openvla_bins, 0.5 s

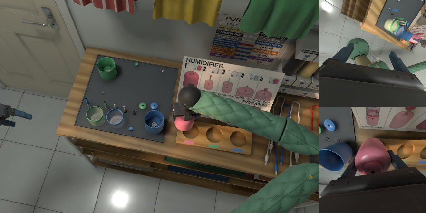R 110 48 1296, 0 39 92, 100 -7 3, 84. L -556 55 1187, 57 28 77, 82 -28 -50, 104. Base. Camera 1330, 0 -39 -92

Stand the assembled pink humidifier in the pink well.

140 139 128 128 128 128 172 127 128 129 128 128 128 240 128 128 128
